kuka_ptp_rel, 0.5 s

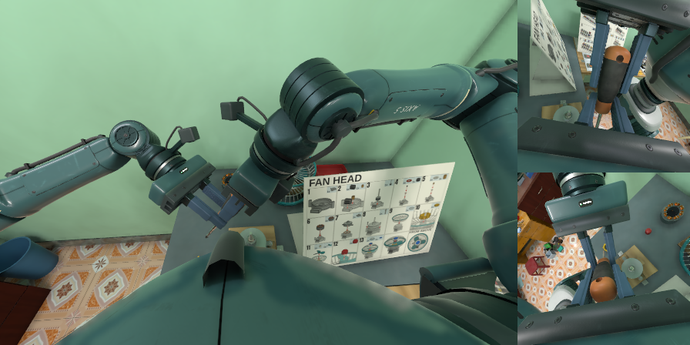R joints 96 34 -79 137 -86 68 -130, 272 11 1110, 4 50 -87, 83 -50 -24, 33. L joints 64 46 -68 119 130 -71 -50, 274 30 1076, -55 -68 -48, -83 50 24, 26. Torso joints 444. Base. Head -8 48. Camera 107 -11 1371, 66 -9 -74, -14 -99 0

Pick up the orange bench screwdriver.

R: GRIP(0.0)
L: GRIP(42.2)
